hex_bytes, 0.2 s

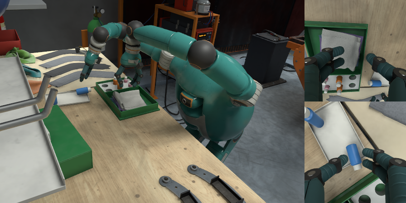R -299 555 1135, -39 92 -1, 5 4 100, 25, tips 0 -22 145, 12 21 146, -12 21 146. L -70 500 988, -11 99 0, -86 -9 -51, 39, tips 0 29 145, 12 -28 146, -12 -28 146. Base. Camera 654, 4 51 86, 100 -7 0

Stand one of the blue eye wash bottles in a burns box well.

7C67F28488618C0761BF28007E580080081C80080081C800800800800800800800B01800800800800800800800800800800800800
